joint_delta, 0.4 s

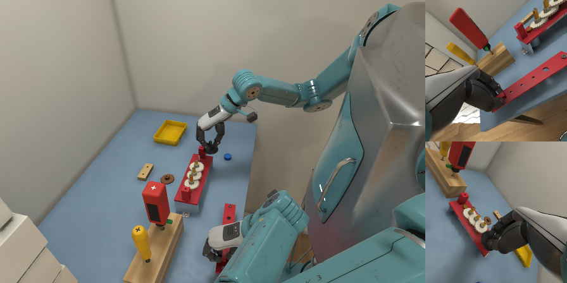R joints 20 32 -30 121 26 -79 20, 437 -165 140, -1 0 -100, 93 38 -1, 5, tips 15 35 124, 24 56 125, 6 55 126. L joints 61 33 -114 128 9 -97 120, 313 129 63, 0 0 -100, -98 -22 0, 7, tips 15 -36 124, 24 -57 125, 6 -59 124. Torso joints 372. Base. Camera 254 418 657, 22 -74 -63, -96 -29 0

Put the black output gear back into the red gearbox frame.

R547453475406486531478495t500510497i499497499m500494497 L500500500501500500500493t503486495i498510496m500504499 B500500500
